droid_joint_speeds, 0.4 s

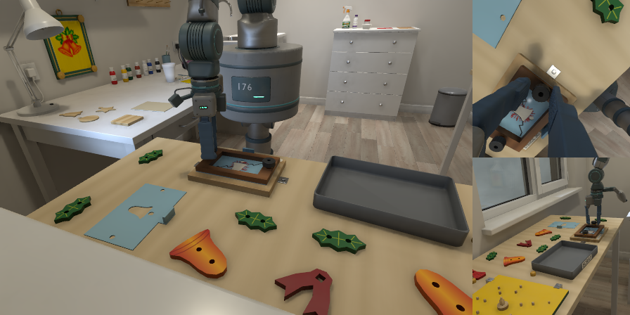R joints 2 51 107 -1 22 -106, 551 -20 47, -1 0 -100, -97 -25 1, 38. Torso joints 251. Base. Camera 1124 212 340, -85 -24 -47, -26 97 -3

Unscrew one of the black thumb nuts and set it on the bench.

[-0.06, 0.01, -0.03, 0.01, 0.03, 2.16, 0.58, 0.000, 0.000, 0.000, 0.000]
